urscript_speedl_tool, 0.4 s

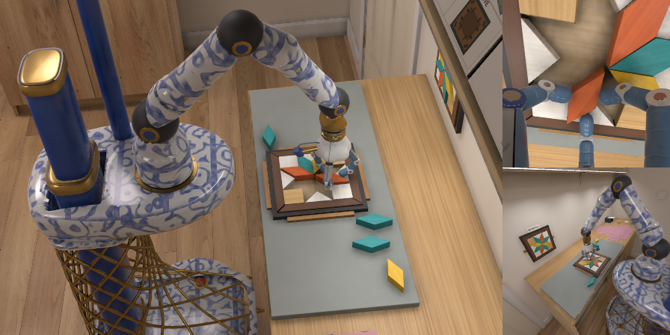R 115 1388 1320, -1 100 -2, 30 2 95, 35, tips 0 -28 133, 21 13 132, -21 13 132. Base. Camera 2230, -5 71 70, 100 7 0

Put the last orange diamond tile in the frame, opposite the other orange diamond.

speedl(in_tool([0.000, 0.000, 0.000, 0.00, 0.00, 0.00]), a=5)
rq_move(189)
set_thumb([0.000, -0.015, 0.006])
set_index([0.005, 0.012, 0.004])
set_middle([-0.005, 0.012, 0.003])
set_base([0.000, 0.000, 0.000])
